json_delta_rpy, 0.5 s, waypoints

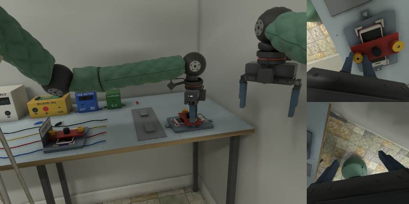R 700 -239 920, 0 0 -100, 0 -100 0, 110. L 753 20 808, 0 0 -100, 93 36 0, 25. Base. Camera 113 -374 1131, 69 65 -32, 67 -74 -6

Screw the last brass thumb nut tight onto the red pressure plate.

{"right": {"position": {"x": -0.1, "y": 0.0, "z": 0.0}, "rotation": {"roll": -0.1, "pitch": -0.1, "yaw": 0.0}}, "left": {"position": {"x": 0.4, "y": 0.2, "z": -0.4}, "rotation": {"roll": -0.1, "pitch": 0.1, "yaw": -62.1}, "grip": 0.00}}
